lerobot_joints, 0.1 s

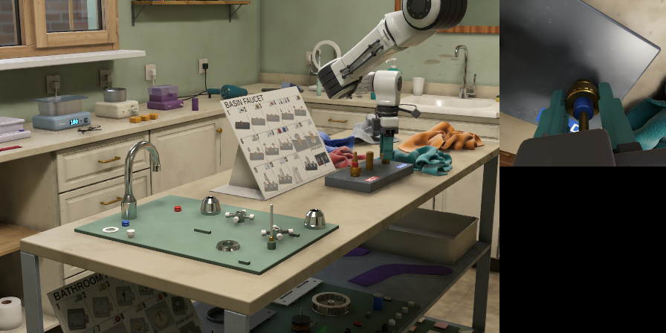R joints 33 58 82 70 -57 -86 -121, 470 -518 64, 0 0 -100, 32 -95 0, 32. Torso joints 584. Base. Camera 272 1689 529, 27 -94 -23, -96 -28 0
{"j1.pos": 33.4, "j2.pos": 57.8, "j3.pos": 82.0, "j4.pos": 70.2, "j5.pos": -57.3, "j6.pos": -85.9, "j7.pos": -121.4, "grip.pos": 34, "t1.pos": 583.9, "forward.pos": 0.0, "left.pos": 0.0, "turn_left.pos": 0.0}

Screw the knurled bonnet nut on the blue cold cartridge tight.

{"j1.pos": 33.5, "j2.pos": 59.7, "j3.pos": 85.0, "j4.pos": 69.7, "j5.pos": -60.1, "j6.pos": -84.0, "j7.pos": -94.8, "grip.pos": 23, "t1.pos": 583.9, "forward.pos": 0.0, "left.pos": -0.1, "turn_left.pos": 0.0}
